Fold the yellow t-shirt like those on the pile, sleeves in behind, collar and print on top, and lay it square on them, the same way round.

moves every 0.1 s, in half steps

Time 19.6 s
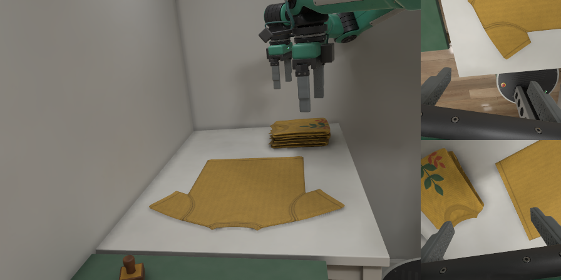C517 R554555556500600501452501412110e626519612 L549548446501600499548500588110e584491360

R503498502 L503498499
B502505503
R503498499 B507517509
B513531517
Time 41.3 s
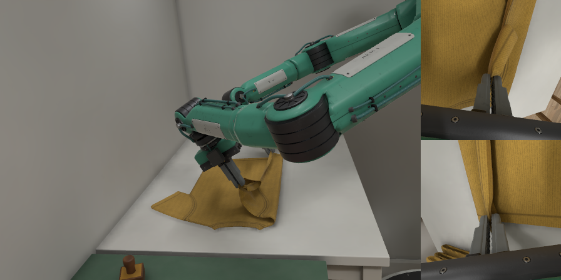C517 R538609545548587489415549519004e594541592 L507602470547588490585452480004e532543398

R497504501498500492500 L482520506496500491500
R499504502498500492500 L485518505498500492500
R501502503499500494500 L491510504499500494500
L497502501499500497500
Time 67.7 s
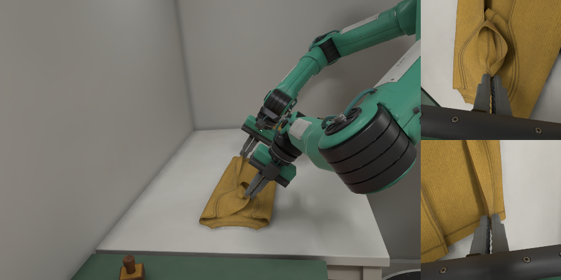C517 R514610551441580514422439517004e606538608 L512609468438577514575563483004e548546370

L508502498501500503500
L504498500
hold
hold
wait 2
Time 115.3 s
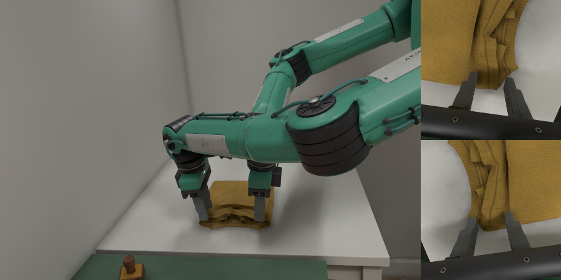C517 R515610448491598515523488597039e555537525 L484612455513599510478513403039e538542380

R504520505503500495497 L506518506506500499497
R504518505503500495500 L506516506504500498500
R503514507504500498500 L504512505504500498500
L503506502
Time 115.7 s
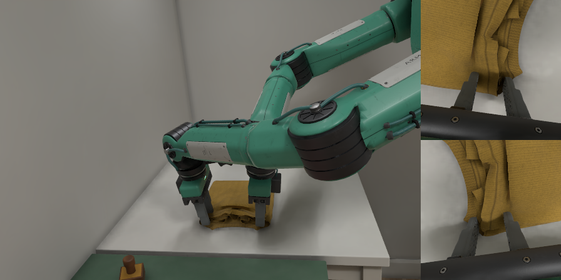C517 R515614449493598517522485596036e555539523 L484615456514598513478516404036e539544381

hold
R502498501
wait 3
R502500501 L502500501
R502502501 L502502501
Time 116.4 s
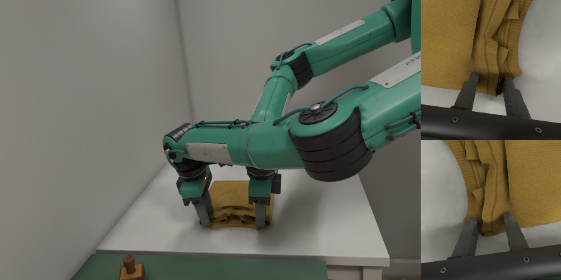C517 R515614449493598517522484596036e555539522 L484615456514598513478516404036e539544381

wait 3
L503500502
R502502501 L503502502
hold
L502500501
hold
hold
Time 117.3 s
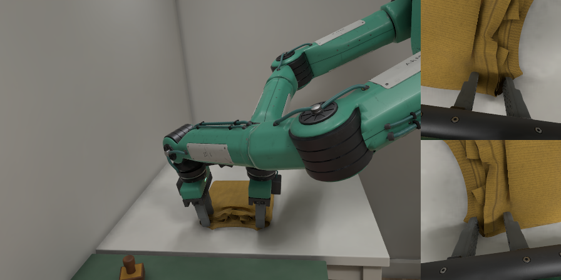C517 R515614449493598517522484596036e555540522 L484616456514598513478516404036e539544381

hold
R502502504500500500496 L503500502500500500496
R503502507501500498490 L504500505502500501490
R503502507503500499500 L503502507
R503502507503500499497 L502502504503500499497
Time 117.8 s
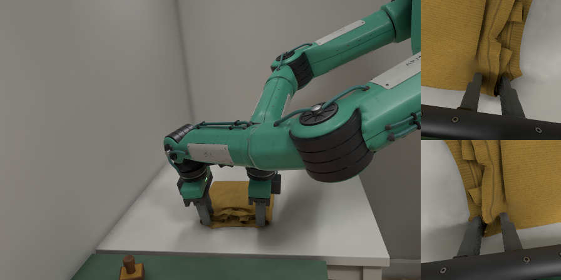C517 R515614449494598518522484596026e555540522 L485616456514598514478517404026e539545381

R503502507 L503502507
R505502508503500499495 L503502507501500498496
R505502508
R503502507503500499496 L504502505502500501495
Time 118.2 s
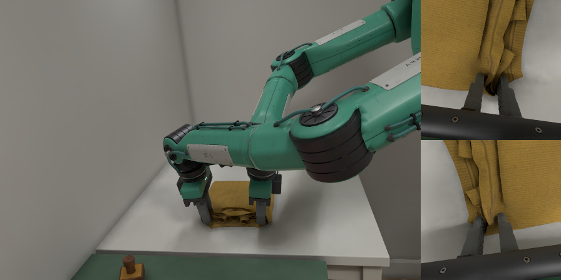C517 R516614450494598520522482596020e555539522 L485616457515598515478518404020e539545382

R502502508 L503502507
R503504507503500499495 L503504507503500499496
R504504509
R505504508503500499494 L503504507503500499494
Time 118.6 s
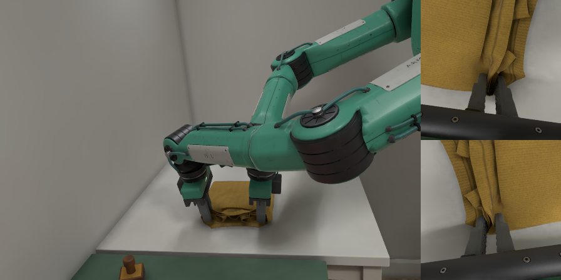C517 R516614451494598521522480596013e555539522 L485616458515597517478520404013e539545381

R503504507
L504504505
hold
hold
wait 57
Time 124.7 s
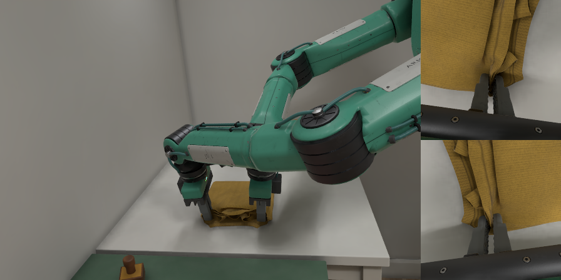C517 R516614451494597522522479595008e555539522 L485616459515597518479521405008e539546381

R503498507 L503498502
R503490507503500499500 L504490505503502499500
R502482508 L504482505
R503476507504500498500 L504476505503500499500
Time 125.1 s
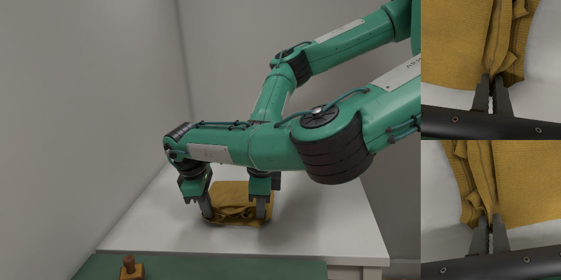C517 R516612452495597524522478595006e555538523 L485613459515597519478522405006e539545381

R504472505506500499500 L503470507506500499500
R504470505506500499500 L503470507506500499500
R504470505504500500500 L502470504
R503472507503500499500 L504472505503500499500
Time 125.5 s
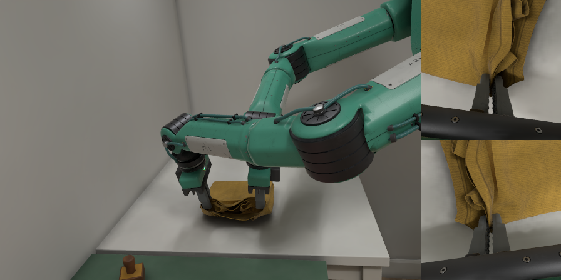C517 R516606453495596527522474594006e554535523 L485608460516596522478525406006e539544379

R504478505503500499500 L504476505506500499500
R502482504503500499500 L504482505
R502488501503500499500 L503488502
hold
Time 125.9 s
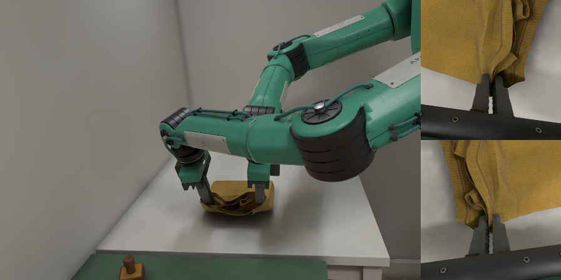C517 R516603453496596529521473594006e553533522 L486605461517596524478528406006e539543378

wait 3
R503498502
hold
hold
R502494504494500501500 L502496504494500501500
R502490508486500503500 L503490507486500503500
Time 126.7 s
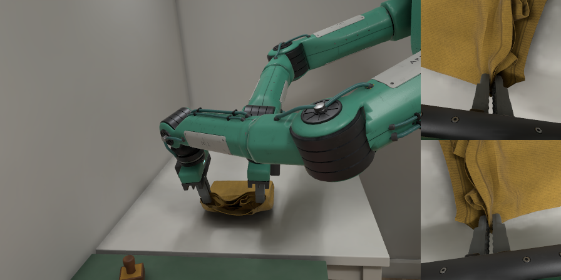C517 R516603454496596528521474594006e553533523 L486605461516596523479526406006e539543379

R503486514480500506500 L504486512480500506500
R505484515475500506500 L505482515477500507500
R506482513475500506500 L506482513475500506500
R504482512475500506500 L505482510475500506500
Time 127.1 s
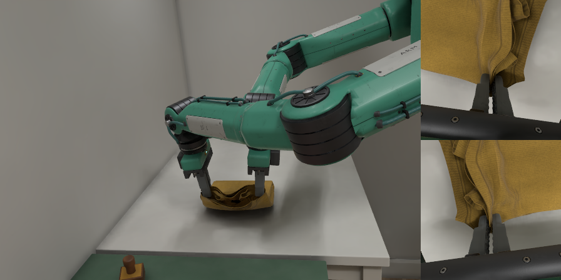C517 R517600456493599514522488597006e555533536 L486602463513599510478513403006e536538385

R504484509478502505500 L504484509476500504500
R504488509482502503500 L504486509481500504500e491474537
R504492505489500503500 L504490505489500503500e494484525
R503496502
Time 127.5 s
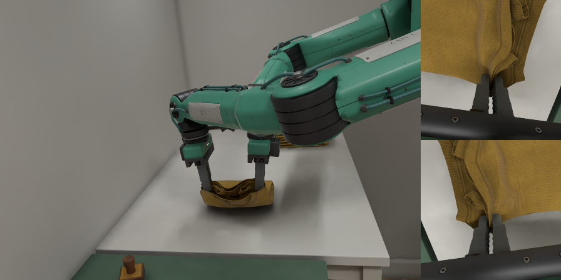C517 R517598458489599499523504597006e557534545 L486599465509599494478497403006e534534391

L503498499
hold
hold
R502496501
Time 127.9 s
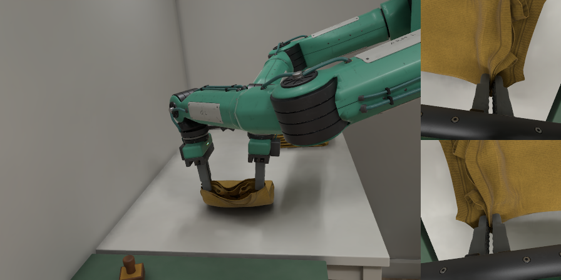C517 R517598458489599499523504597006e557534545 L486599465510599494478497403006e534534392

R502490501e498490499 L503490499e500494507
R502482501e498480499 L503480499e500484507
R503470499e499472497 L503470499e500472507
R503462499e501466498 L503462499e500464507
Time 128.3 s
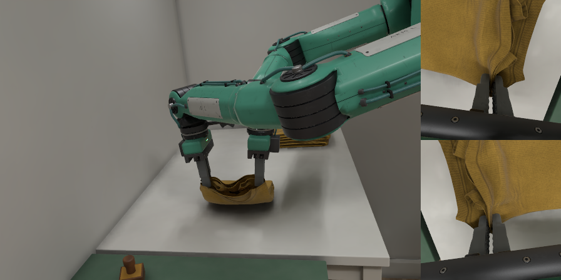C517 R517595458489599499523504597006e557531545 L486597465510599494478497403006e534531391

R503452499e499458497 L503452499e500456507
R502446501e498452499 L502444501e499452506
R502444501e497452501 L502444501e499454506
R502454501e500460500 L503454499e500460507
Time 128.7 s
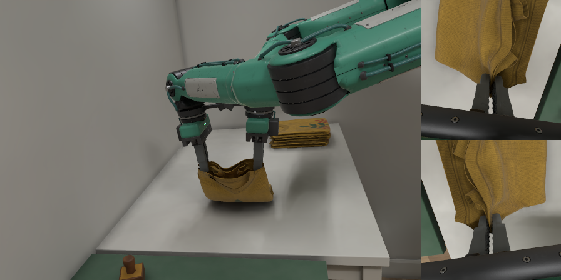C517 R517584458489599499523504597006e557521545 L486585465510599495478497403006e534521391

R502454501e501460498 L503454499e500458507
R503454499e501458498 L503454499e500456507
R503452499e499454497 L503452499e500456507
R503454499e499456497 L503454499e500458507
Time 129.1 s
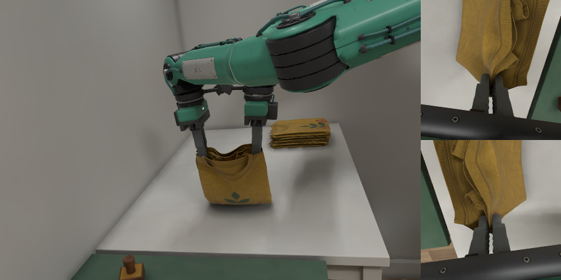C517 R517574458489599499523504597006e557512545 L486576465510599494478497403006e534512391

R502452501e498456499 L502452501e500456507
R502456501e500460500 L502456501e499458509
R502458501e501462498 L503458499e500460507
R503458499e501460498 L503456499e500460507
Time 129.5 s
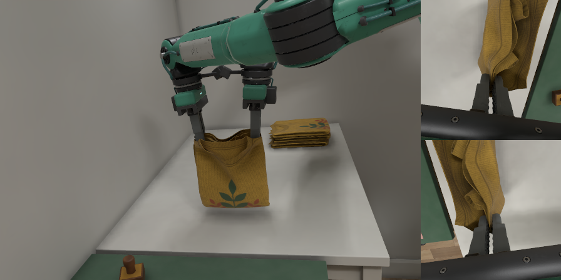C517 R517565458489599499523504597006e557502545 L486567465510599494478497403006e534502391

R503454499e499458497 L503454499e500458507
R503454499e499458497 L503454499e499458509
R502454501e501458498 L503456499e500458507
R502454501e501456498 L503454499e499456509
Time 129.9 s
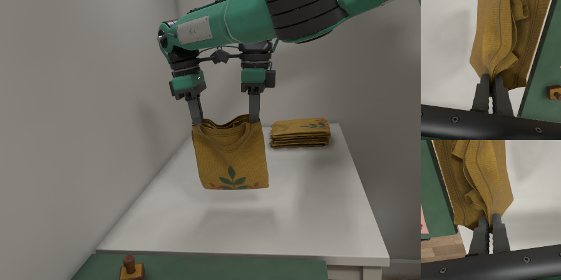C517 R517557458489599499523504597006e557493545 L486559465510599494478497403006e534493391

R502452501e501454498 L503452502e499454509
R504454500e499456497 L503452502e499456509
R504456500e499458497 L503454499e499458509
R502456501e501460498 L503456499e500458507
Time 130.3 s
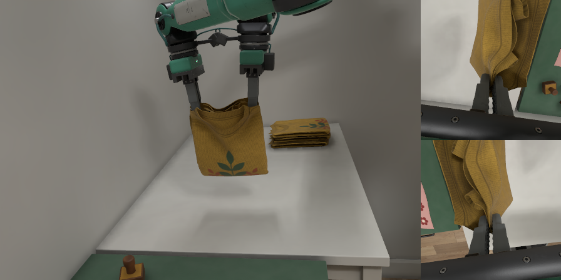C517 R517547458489599499523504597006e557484545 L486548465510599494478497403006e534484391

R502458501e501460498 L503458499e502458508
R503464499e502462497 L503464499e501460510
R503474499e499470497 L503472499e501470510
R503484499 L503484502
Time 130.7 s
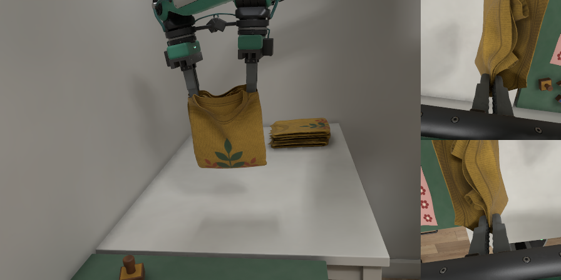C517 R517539458489599499522504597006e557476545 L486541464510599494478497403006e534475391

hold
R502496501 L502496501
hold
hold
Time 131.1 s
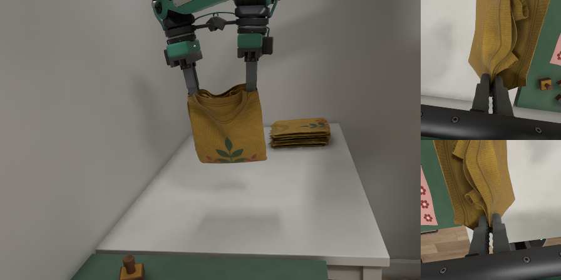C517 R517539458489599499523504597006e557475545 L486541465510599494478497403006e534475391

hold
hold
hold
hold
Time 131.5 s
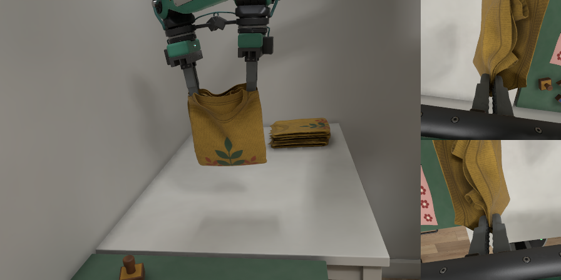C517 R517539458489599499523504597006e557475545 L486541465510599494478497403006e534475391

hold
hold
R508498510500494500500 L507498504500494500500
R512498522500488500500 L509498508500488500500
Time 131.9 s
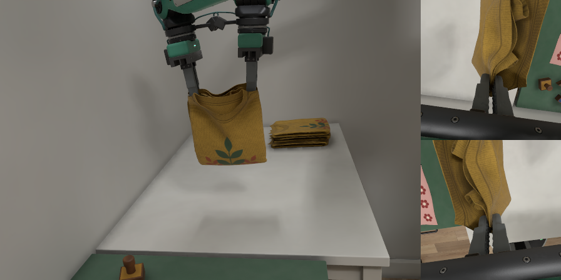C517 R517539458489599499522504597006e557475546 L486541465510599495478497402006e534475391

R514500530500484500500 L513500510500484500500
R513500532500482500500 L513500513500482500500
R515500533500480500500 L513500513500480500500
R517500534500480500500 L513500513500480500500
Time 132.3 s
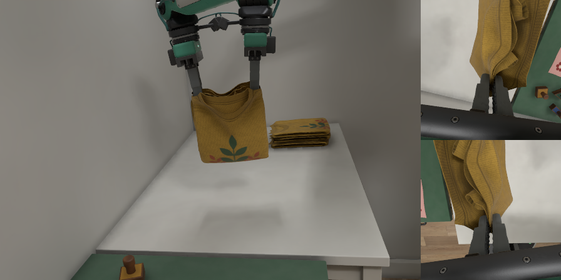C517 R520540465489599498508503600006e560475552 L489541467510599496492497400006e535477392

R519502538500478500500 L516502512500478500500
R517502541500476500500 L519502514500478500500
R516502543498476499500 L519502514500476500500
R517502544498476499500 L520502517500474500500
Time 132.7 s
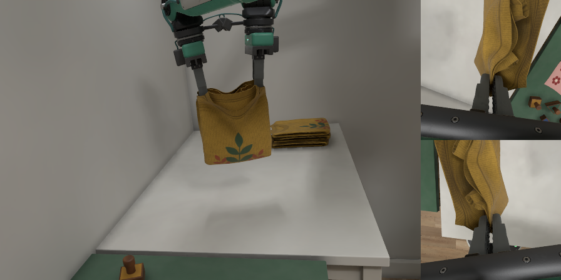C517 R523540473490599495491504600006e563474561 L492542470511599498508497400006e535478393

R518502547500474500500 L521502515500474500500
R516502546500472500500 L523500517500472500500
R515502547500472500500 L524500518500472500500
R516502550500472500500 L526502519500472500500
